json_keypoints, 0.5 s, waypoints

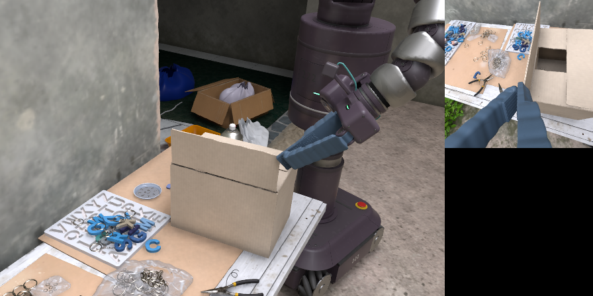R 624 276 271, 46 -52 -72, -76 -65 -1, 0. Camera 1238 696 689, -63 -61 -48, -72 69 5
{"arm": {"points": [569.0, 338.1, 357.3, 631.8, 282.6, 270.8, 616.7, 269.5, 270.6]}}

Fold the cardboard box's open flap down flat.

{"arm": {"points": [522.1, 289.7, 333.1, 578.7, 238.7, 239.8, 563.4, 225.8, 239.7]}}
